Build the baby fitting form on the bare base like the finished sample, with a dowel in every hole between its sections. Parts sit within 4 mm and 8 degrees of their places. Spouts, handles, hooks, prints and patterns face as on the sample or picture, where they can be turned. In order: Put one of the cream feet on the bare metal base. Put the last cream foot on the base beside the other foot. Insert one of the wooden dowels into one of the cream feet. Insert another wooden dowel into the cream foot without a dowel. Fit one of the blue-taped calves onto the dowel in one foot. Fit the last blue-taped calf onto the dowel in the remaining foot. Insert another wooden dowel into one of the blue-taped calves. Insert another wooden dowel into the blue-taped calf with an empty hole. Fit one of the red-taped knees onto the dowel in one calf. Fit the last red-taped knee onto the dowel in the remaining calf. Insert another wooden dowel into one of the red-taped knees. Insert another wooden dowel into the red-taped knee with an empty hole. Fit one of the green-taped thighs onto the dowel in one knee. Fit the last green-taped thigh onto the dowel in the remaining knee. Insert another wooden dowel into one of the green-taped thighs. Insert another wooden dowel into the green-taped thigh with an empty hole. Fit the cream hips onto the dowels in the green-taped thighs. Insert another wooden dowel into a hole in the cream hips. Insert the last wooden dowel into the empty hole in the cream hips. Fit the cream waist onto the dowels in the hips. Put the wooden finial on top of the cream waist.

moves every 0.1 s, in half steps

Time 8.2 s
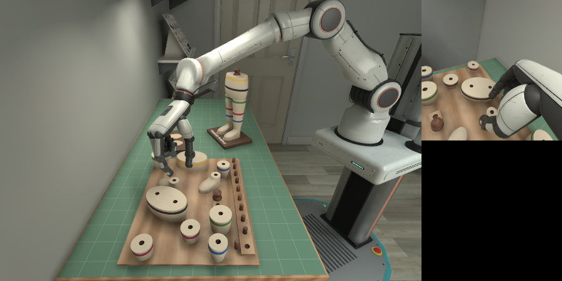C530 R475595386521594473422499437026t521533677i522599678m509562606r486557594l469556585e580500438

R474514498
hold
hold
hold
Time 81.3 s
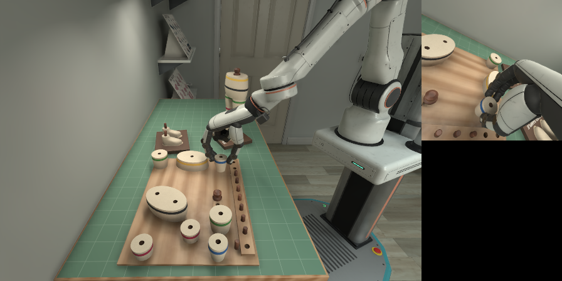C530 R508598408496600501407496536036t522538676i533595678m509596678r486557591l470556582e619473432

R441440551500496500500t501515497i499493499m500492498r500500496l501501496
R435444556502494500500t501516496i499493498m500491497r500500496l501501496
R432448560500490500500t501518496i499492498m500490497r500500496
R430450564500488502500r500501496l500501497
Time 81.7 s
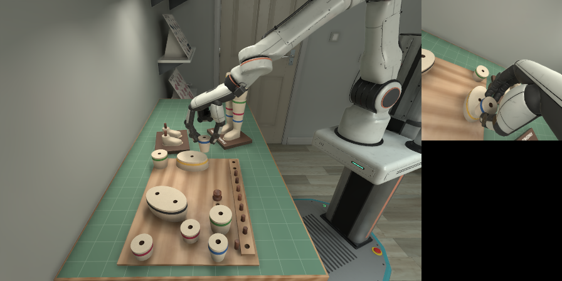C530 R493586421497600500405497530035t522538677i533595678m509595678r486557586l470557577e617473437

R428456566502486502500r500501496l500501497
R428460566502482502500r500501496l500501497
R428466566500482502500
R425468570500482502500r499501497l500501498
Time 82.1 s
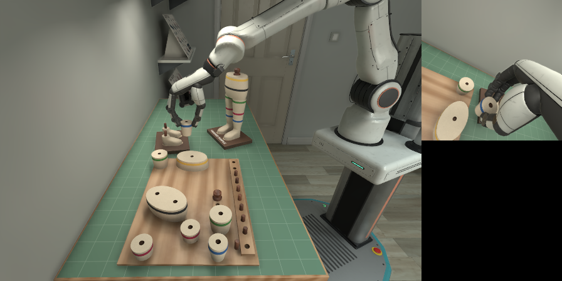C530 R477578435497600500402497517035t522539677i534594678m509596678r486558582l470558574e609476442

R426474568502484502500
R424478567502486504500
R428486566500490504500r500502499l500501499
R436494559500492502500
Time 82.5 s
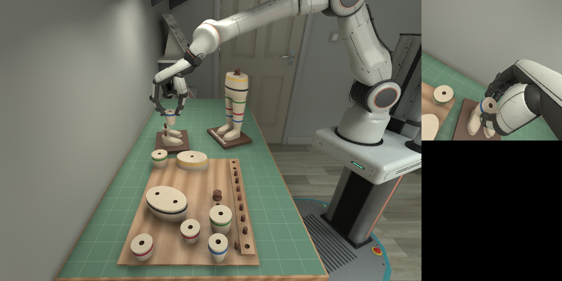C530 R460575450497600500400497507035t522539677i534594678m509596678r486559580l469560573e597483447

R452498544500494502500
R469502527r499502499
R487500513
hold
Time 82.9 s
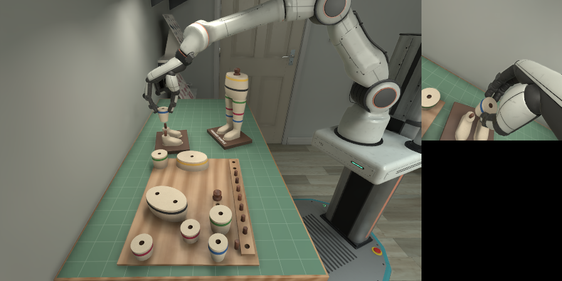C530 R454575455497600499400497505035t522539677i534594678m509596678r485561580l469560572e590489450

hold
hold
hold
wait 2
R504498498t500517496m499489496
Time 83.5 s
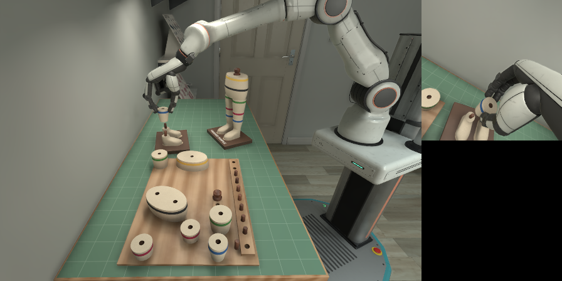C530 R454575455496600500400496505035t522539677i534594678m509596678r485561580l469560572e590489450

hold
hold
hold
R502506498502500500500
R502518496
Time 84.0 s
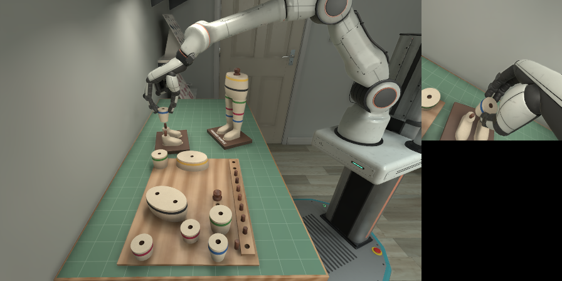C530 R454576455496600500400496505035t522539677i533594678m508596678r485561580l469560572e590489450

R503530494502500500500
R504538496504500500500
R504534498
R502522498
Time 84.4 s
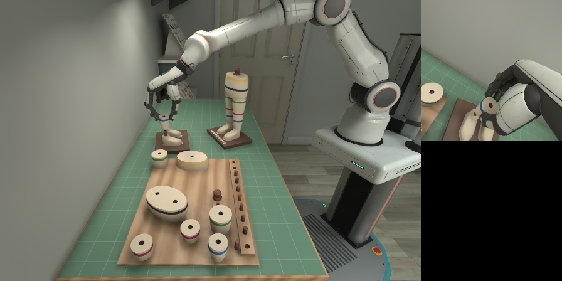C530 R454584454496600502400496505035t522539677i533594678m508596678r485561580l469560572e589490449

R502510500502500500500
hold
hold
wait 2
R502498498
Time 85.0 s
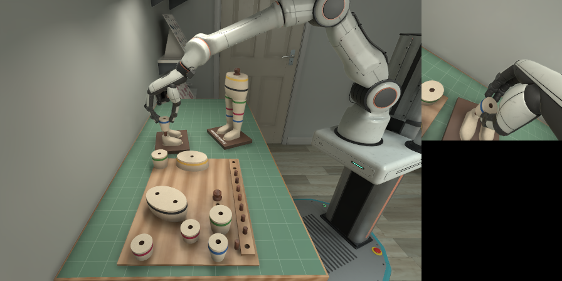C530 R454585454496600503400496505035t522539677i533594678m508596678r485561580l469560572e589490449

R502502498
R502508500
R502508500
R502506500
